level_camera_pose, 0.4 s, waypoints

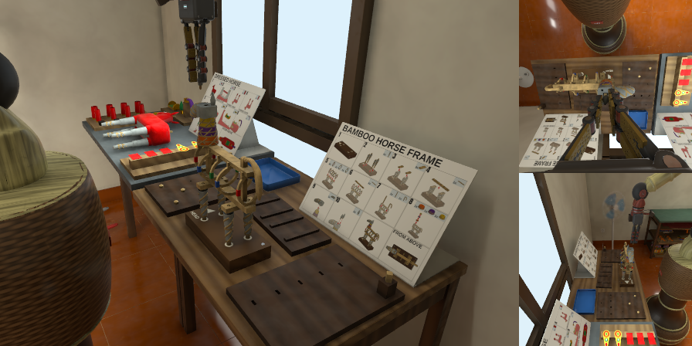R -141 168 934, 2 100 -3, -55 3 83, 12. Base. Camera 1320, 1 42 91, 100 -2 0
R465542483502600497445503583012 B500500500

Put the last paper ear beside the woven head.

R466549481502600496445504583010
